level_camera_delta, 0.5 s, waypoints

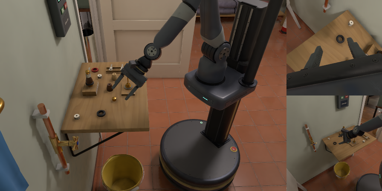R -103 651 793, -63 70 -34, -76 -47 45, 66. Base. Camera 783, 0 65 76, 100 1 0

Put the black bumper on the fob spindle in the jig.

R442530497452563497500 B500500500
